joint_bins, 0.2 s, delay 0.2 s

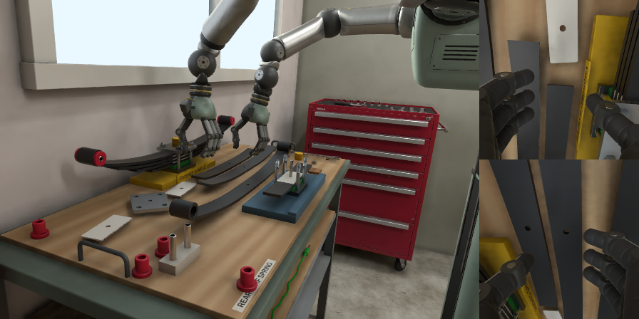R joints 93 24 -115 92 -52 -5 -21, 580 -69 85, 18 18 -97, -98 4 -17, 51, tips 0 -35 145, 23 34 147, 0 33 147, -23 33 147. L joints 98 8 -128 63 -67 20 -35, 637 148 112, -2 13 -99, 100 -1 -3, 54, tips 0 38 145, 23 -34 147, 0 -34 147, -23 -34 147. Torso joints 808. Base. Camera 150 967 343, 39 -89 -26, -91 -41 5

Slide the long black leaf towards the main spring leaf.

126 126 128 125 129 126 129 103 128 128 128 128 128 128 128 128 128 128 128 128 128 128 128 127 128 128 128 102 128 133 129 128 124 129 128 123 129 128 124 129 128 128 128 128
